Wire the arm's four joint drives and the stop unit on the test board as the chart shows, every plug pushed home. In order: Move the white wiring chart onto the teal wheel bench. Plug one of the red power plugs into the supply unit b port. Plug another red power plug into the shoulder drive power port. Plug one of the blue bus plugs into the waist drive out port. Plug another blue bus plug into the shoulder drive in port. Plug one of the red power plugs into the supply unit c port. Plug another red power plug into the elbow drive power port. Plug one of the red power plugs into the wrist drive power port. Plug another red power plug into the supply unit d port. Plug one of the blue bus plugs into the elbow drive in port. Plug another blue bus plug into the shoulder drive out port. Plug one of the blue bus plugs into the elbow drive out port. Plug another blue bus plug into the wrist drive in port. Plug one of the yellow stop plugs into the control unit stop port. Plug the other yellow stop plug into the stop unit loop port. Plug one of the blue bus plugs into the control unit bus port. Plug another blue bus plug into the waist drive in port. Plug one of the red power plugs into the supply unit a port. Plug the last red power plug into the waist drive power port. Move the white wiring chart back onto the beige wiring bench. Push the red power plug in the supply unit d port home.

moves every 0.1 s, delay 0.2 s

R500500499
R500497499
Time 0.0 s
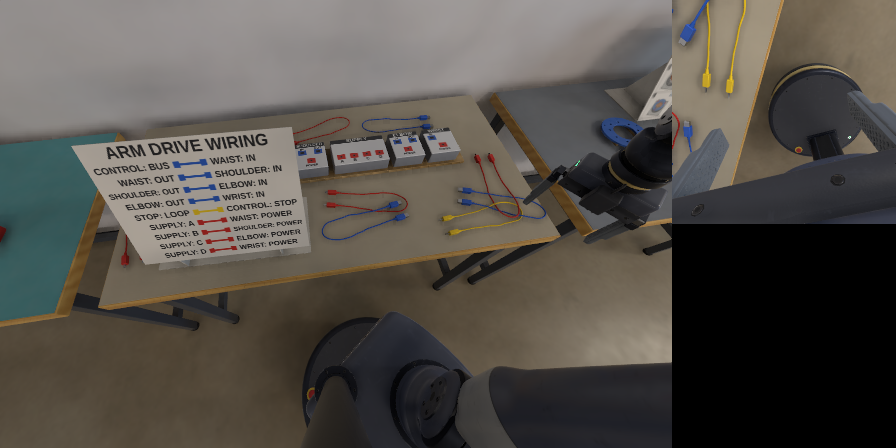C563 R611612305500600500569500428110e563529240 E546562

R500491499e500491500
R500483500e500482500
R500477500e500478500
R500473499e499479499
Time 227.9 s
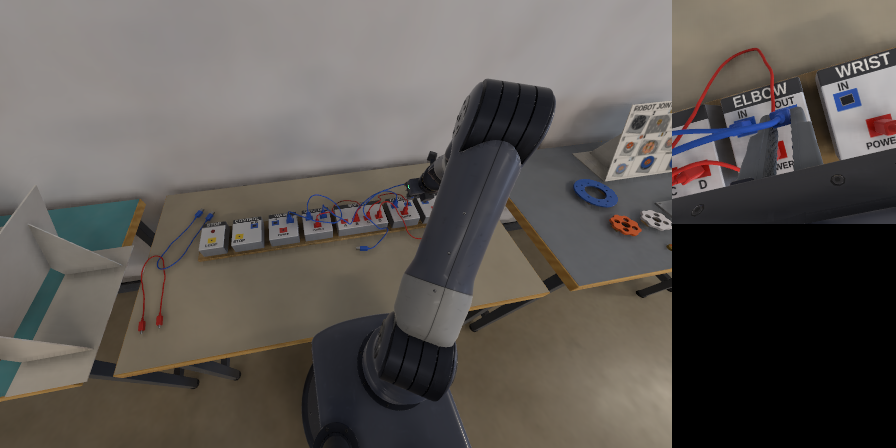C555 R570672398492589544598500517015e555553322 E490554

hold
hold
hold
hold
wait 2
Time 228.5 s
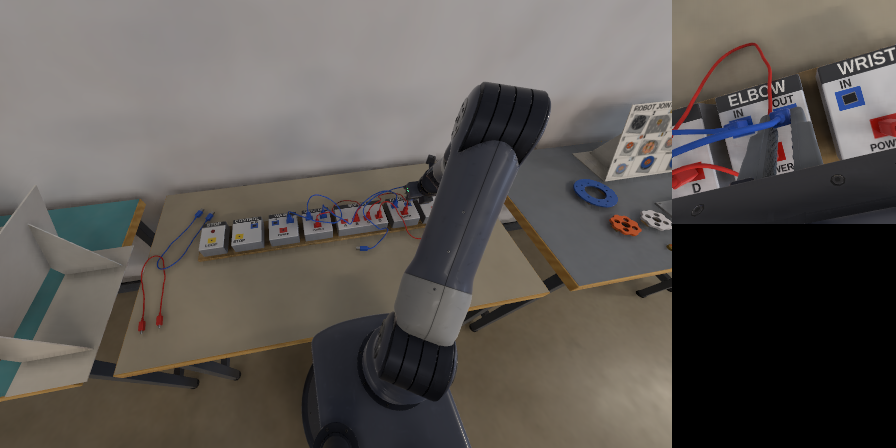C555 R570674398492589544598500518015e556554323 E490554

R499499499
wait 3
R500504500501496501500
R500508501501493501500
R501508501
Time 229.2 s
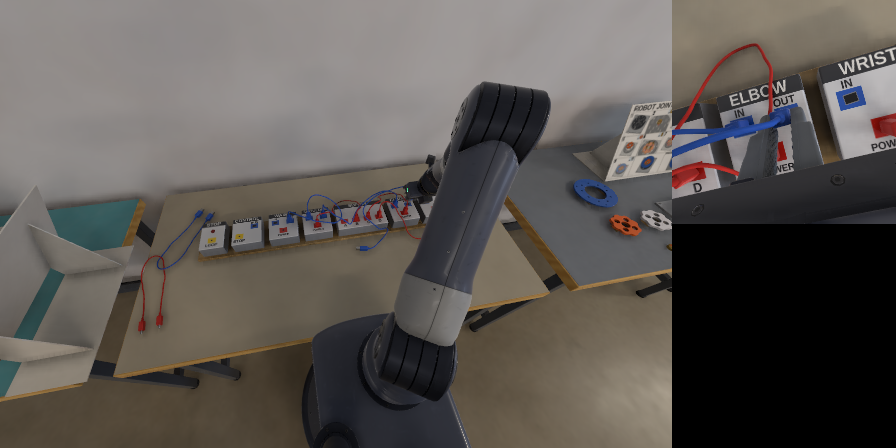C555 R570674398492589544598500518015e556554323 E490554

R500505500
R500503499
R500504499
R500505499
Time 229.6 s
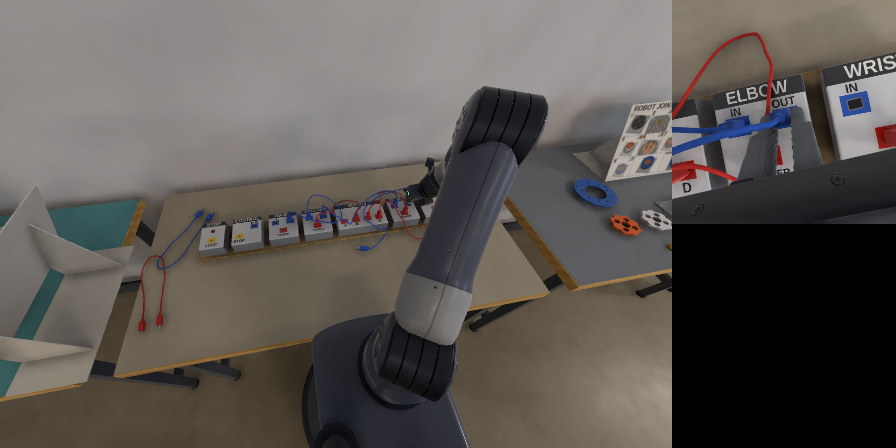C555 R570677398489589544597501524015e558557325 E490554

R500505500
hold
R500502499
hold
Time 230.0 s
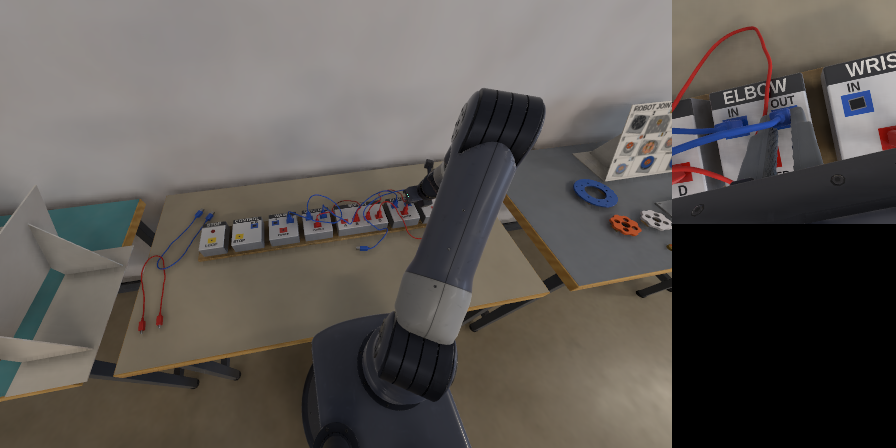C555 R570679398489589544597500524015e558558326 E490554

hold
R500504499
R500506499
R500507499
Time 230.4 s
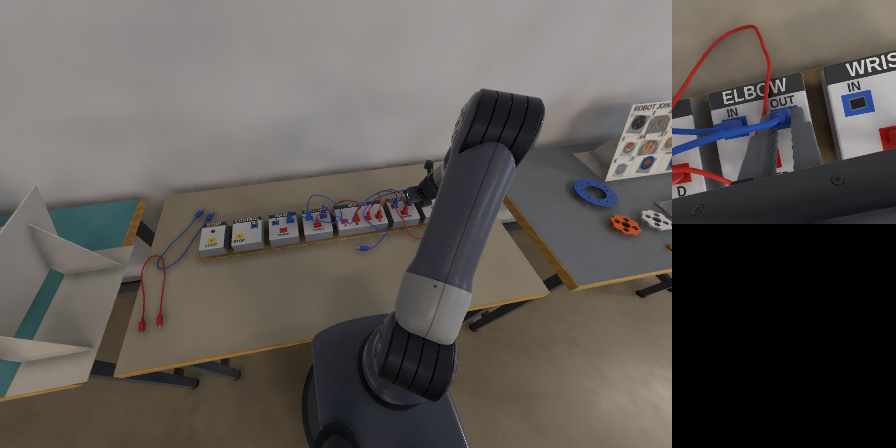C555 R570679398489589545597500524015e558558326 E490554

R500509499
R500511499
R500510500
R500509499
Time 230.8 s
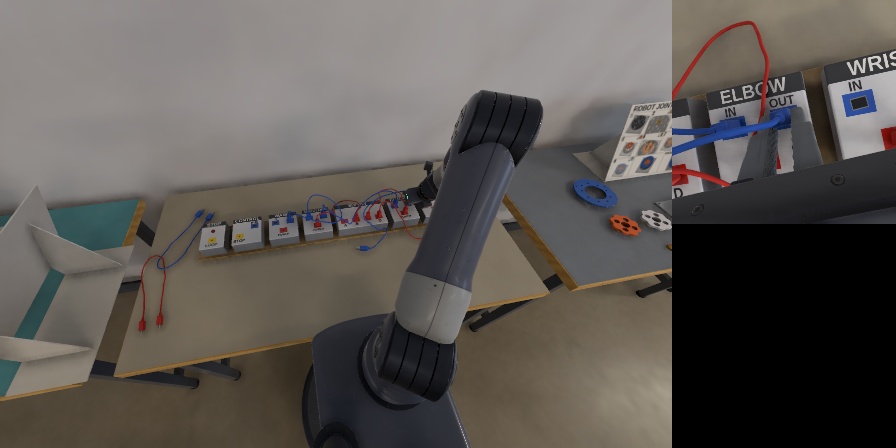C554 R570680398489589545597500524015e559559328 E490554

hold
R500506500
R500502500
R500500499
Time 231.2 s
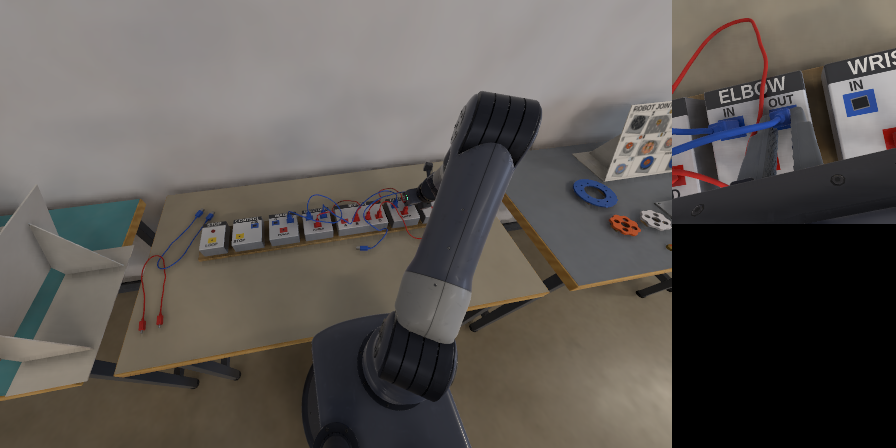C554 R570681399489588546597500524015e559559328 E490554

R500498499
R500497499
hold
hold
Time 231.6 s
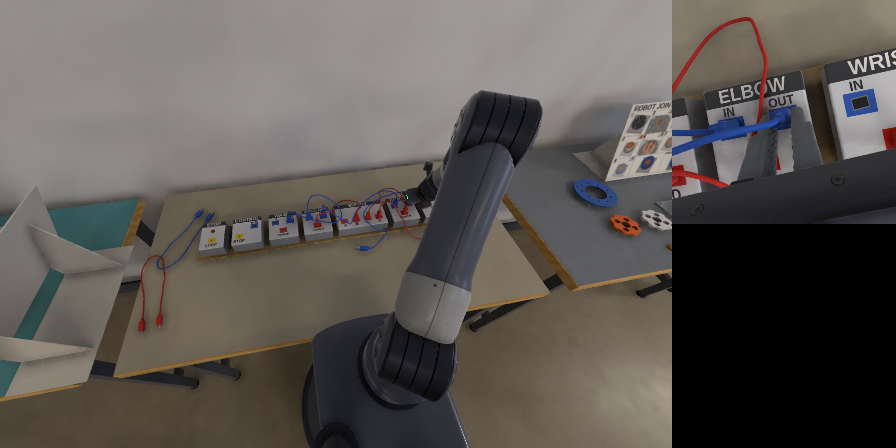C555 R570681398489589544597500524015e559559327 E490554

R500497499500500500514
R500497499500500500511
R500498499
R500500499
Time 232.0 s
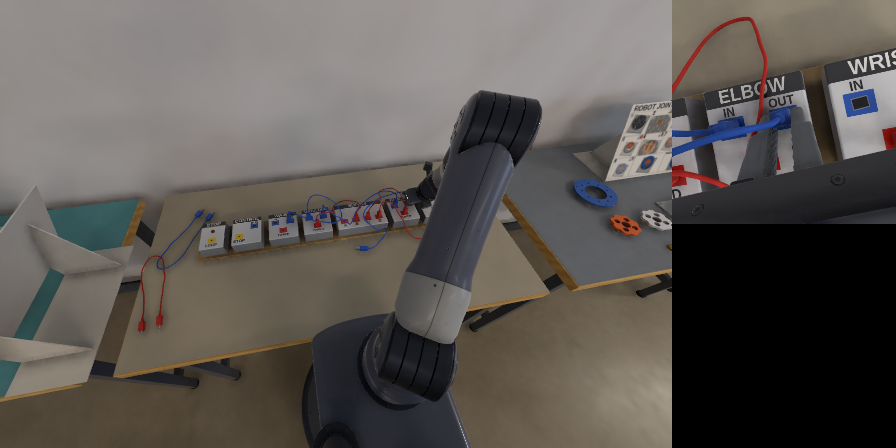C555 R570681398489589544597500524016e558559327 E490554

R500494498
R501483495
R502470491
R502458487
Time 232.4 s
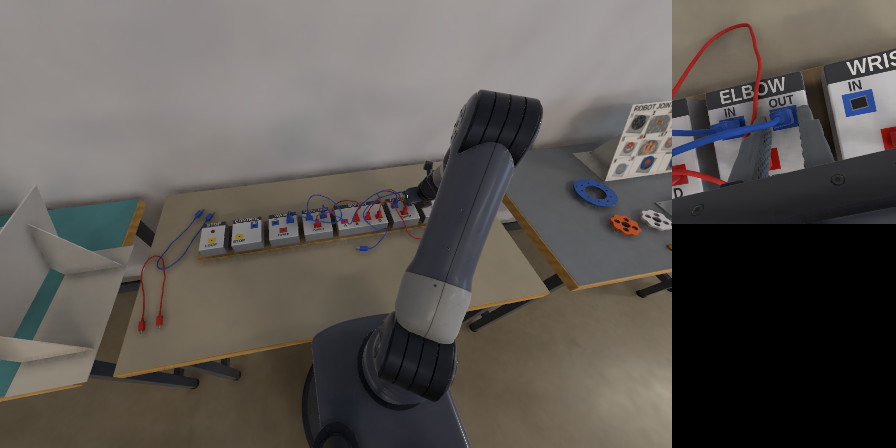C555 R570679398489589544597500524026e558558326 E490554

R502458487498502500500
R501467489494506499500
R500477492491509499500
R500481493490512499500
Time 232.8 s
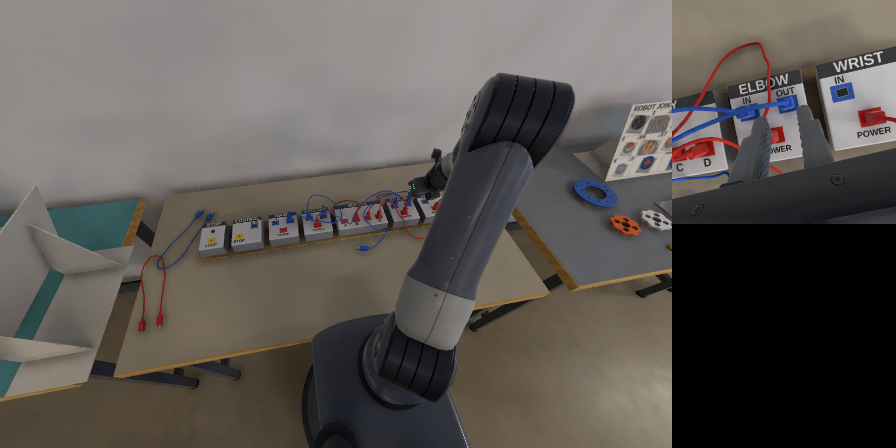C554 R571663394490589544597501522026e555548316 E490554

R500482492489513499500
R499483491488514499500
R497484490488514499500
R494486487487514500500
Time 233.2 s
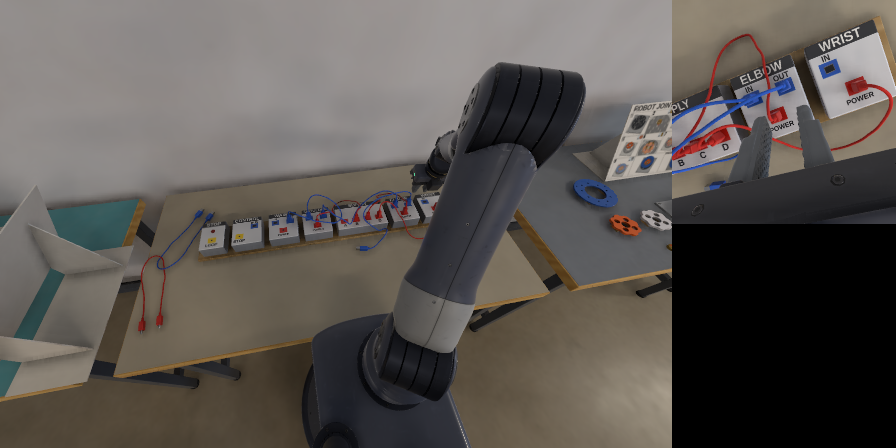C555 R571654390497595531600501506026e551544311 E490554

R492490485488514502500
R490494484488514502500
R489497483488514502500
R489499483488514503500
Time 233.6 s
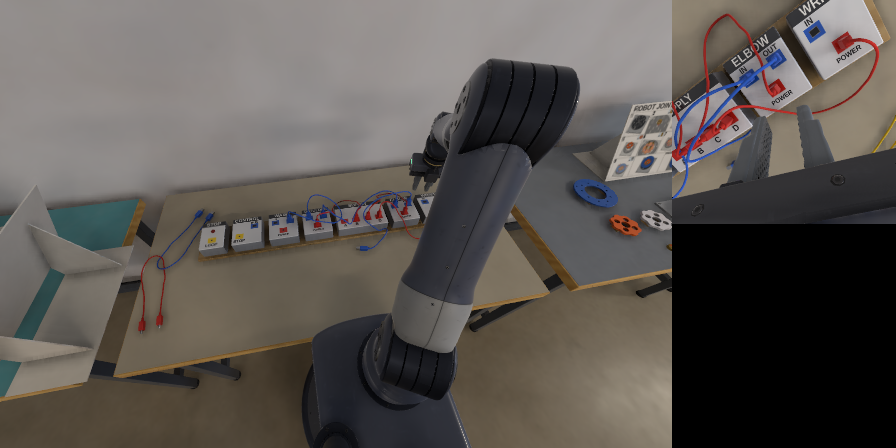C555 R569648385501599513599501484026e548543310 E490554

R489500483488514504500
R488502483488514505500
R488503483489513506500
R489504483489513506500
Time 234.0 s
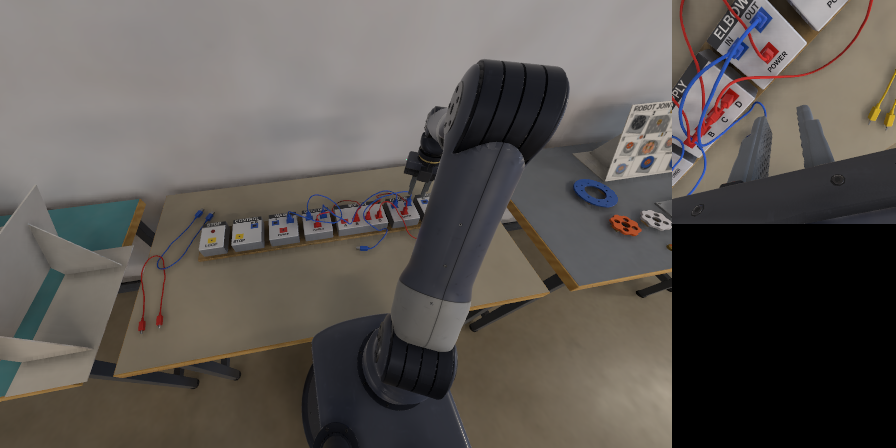C555 R564648378498600495593500464026e547544312 E490554

R490506484489514506500
R490508485490514507500
R490510486491514508500
R491512487491514508500
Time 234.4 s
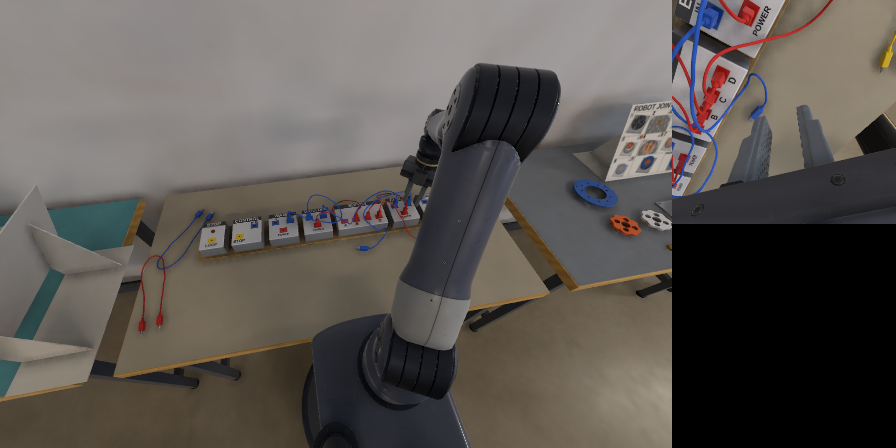C555 R559650371486597480583500445026e548546315 E490554

R492514488491514508500
R493515489491514509500
R494515491492513509500
R494516492493513509500
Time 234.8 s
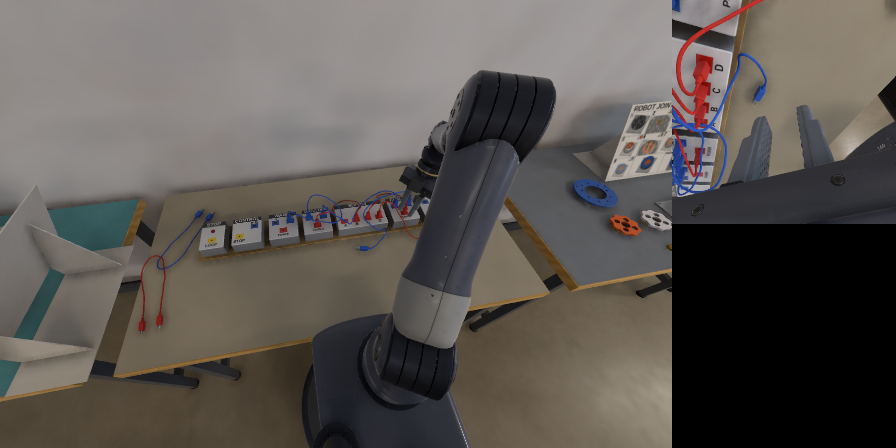C555 R555655365470591472570501428026e552549319 E490554

R494517493493514510500
R495517493493514511500
R495517494494514511500
R495518495495514511500
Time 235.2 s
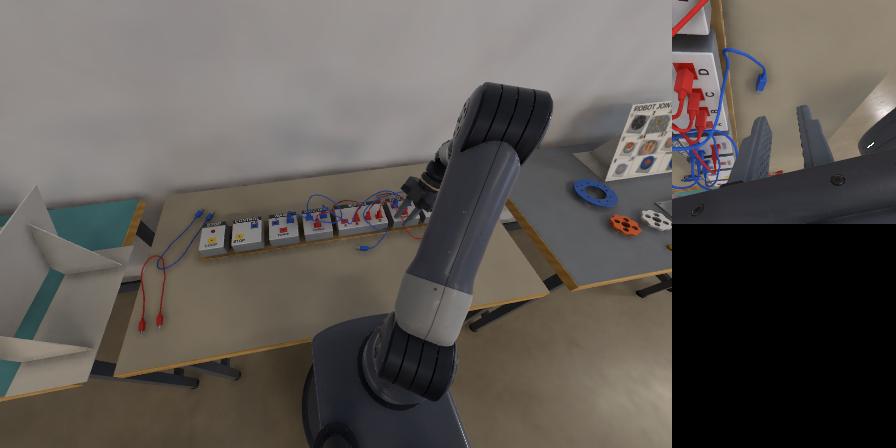C555 R552663362451582470553500415026e558555324 E490554

R495518496496514511500
R495518496496514511500
R495517496497513511500
R494517496497514512500
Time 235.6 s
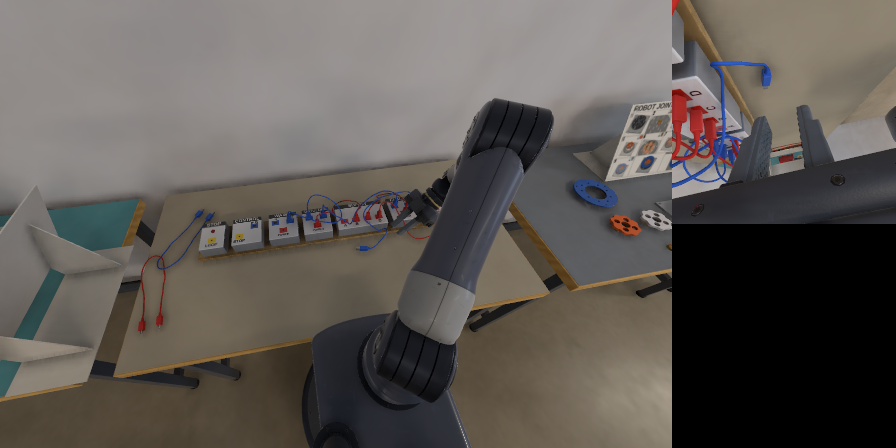C555 R550671360432569476534500406026e566563328 E490554

R493517497498514512500
R492518497499514512500
R492516498499512510500
R491515498500509508500
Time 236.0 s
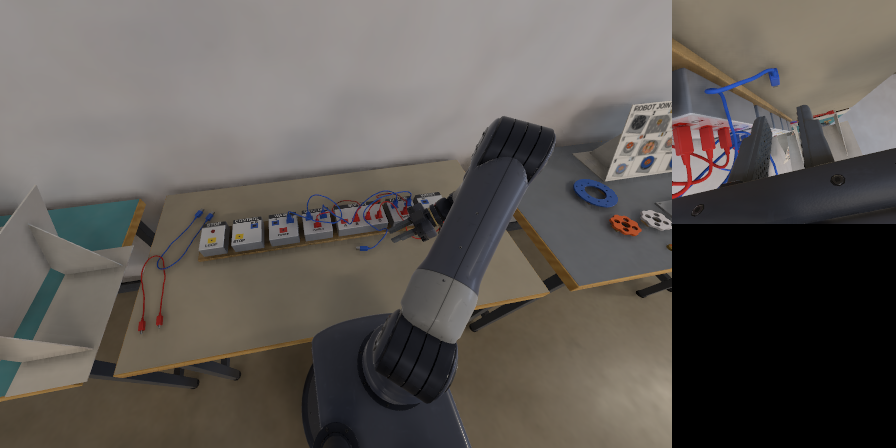C555 R547679359417555489513500401026e574572331 E490554

R490512498500505504500
R489510499
R492506499500501500500
R496502499
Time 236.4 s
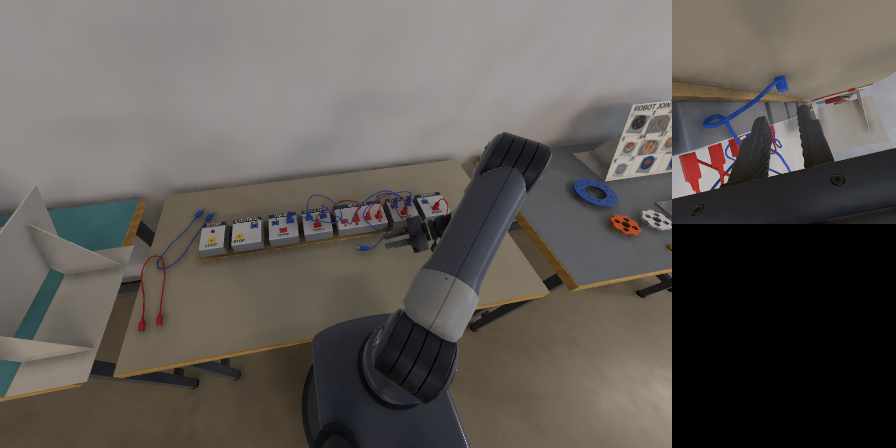C555 R543685358411545501499500400026e578580333 E490554

hold
hold
R485504499
R471508499
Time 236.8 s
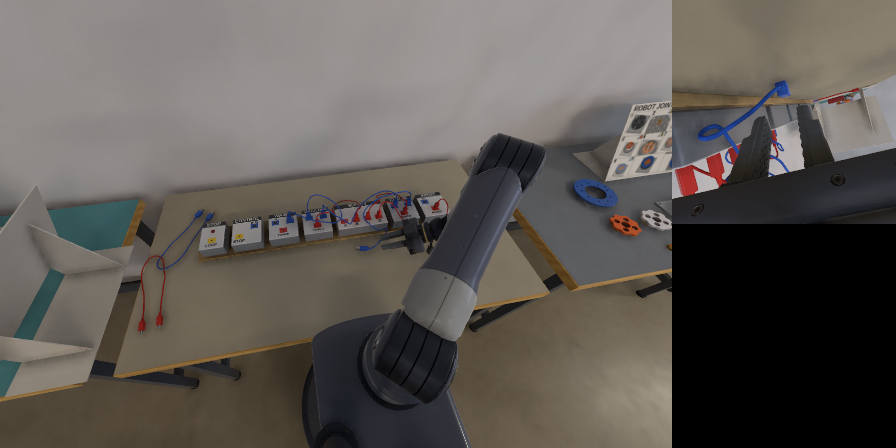C555 R541687358410545501499500400026e578581334 E490554

R468511499
R474512500500500499500
R482511500
R489509499
